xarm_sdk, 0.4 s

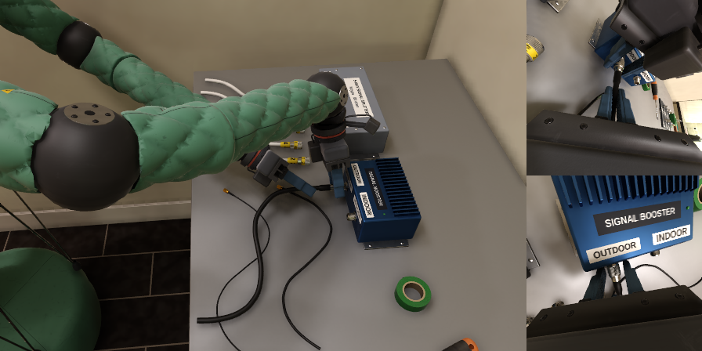R 972 -279 892, 12 -35 -93, -13 -93 33, 31. L 911 -271 891, 73 -52 -45, -11 -73 67, 9. Camera 673 -860 1637, 15 65 -75, 97 -23 0
right.set_servo_cartesian([971.8, -279.1, 891.9, 160.4, -9.2, -4.6])
right.set_gripper_position(241)
left.set_servo_cartesian([911.0, -271.5, 890.5, 123.8, -36.1, 33.1])
left.set_gripper_position(73)

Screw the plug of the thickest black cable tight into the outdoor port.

right.set_servo_cartesian([972.2, -277.5, 893.6, 125.8, -5.5, 0.1])
left.set_servo_cartesian([911.5, -271.8, 890.5, 123.8, -36.2, 33.3])
left.set_gripper_position(54)
